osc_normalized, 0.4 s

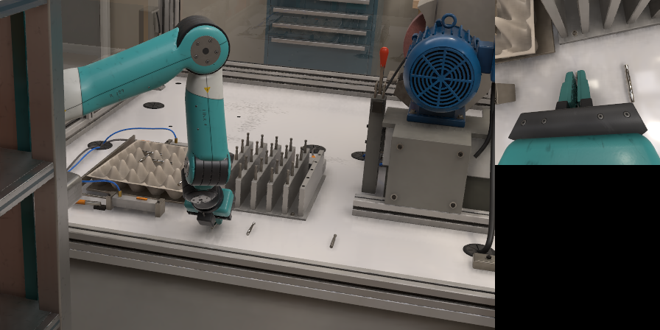R 581 -368 14, 74 0 -67, 0 -100 0, 5. Camera -1019 -806 756, 91 21 -35, 24 -97 5

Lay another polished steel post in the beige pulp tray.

[0.094, 0.133, 0.346, 0.000, -0.001, -0.047, 1.00]
